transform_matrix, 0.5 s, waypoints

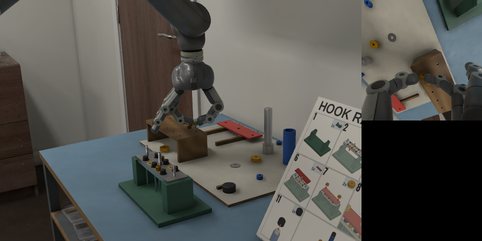R 693 -14 101, 0 1 -100, -83 56 0, 9, tips 0 -18 157, 30 109 169, 0 14 160, -30 109 169. Base. Camera -24 -1138 540, 49 82 -31, 85 -53 -5
matrix: -0.562 -0.827 0.005 0.693 -0.827 0.562 0.007 -0.014 -0.008 0.000 -1.000 0.101; gripper: 0.009; thumb: 0.000 -0.018 0.157; index: 0.030 0.109 0.169; middle: 0.000 0.014 0.160; ring: -0.030 0.109 0.169
base: 0.000 0.000 0.000

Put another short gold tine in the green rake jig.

matrix: -0.562 -0.827 0.006 0.682 -0.827 0.562 -0.002 -0.017 -0.002 -0.006 -1.000 0.143; gripper: 0.000; thumb: 0.000 -0.016 0.157; index: 0.030 0.108 0.169; middle: 0.000 0.011 0.159; ring: -0.030 0.108 0.170
base: 0.000 0.000 -0.001
